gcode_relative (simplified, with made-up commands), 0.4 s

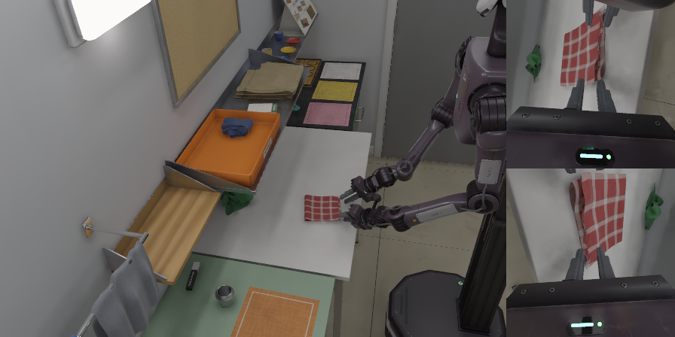R 495 -54 38, 77 4 -64, 64 8 77, 20. L 484 64 40, 71 -45 -54, -64 -8 -77, 20. Base. Camera 370 1442 1324, 27 -76 -59, -96 -27 -8

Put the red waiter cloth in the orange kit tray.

T1 G91 G1 X-5.0 Y0.8 Z7.7
T2 G91 G1 X-2.9 Y3.0 Z6.9
